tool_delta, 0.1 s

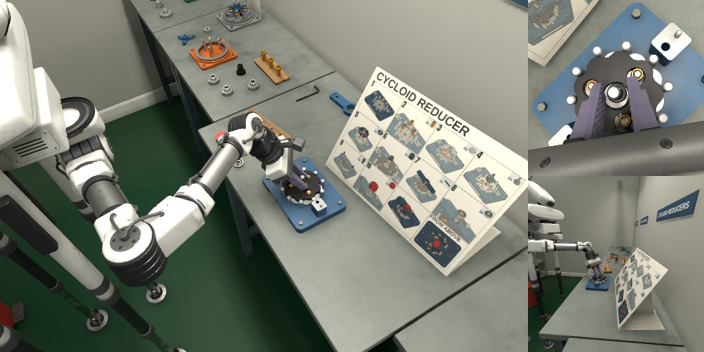R 31 783 618, 55 83 -4, -8 0 -100, 24. Base. Camera 846, -7 77 63, 100 9 0

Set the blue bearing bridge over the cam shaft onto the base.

R502500497500500500509 B500500500
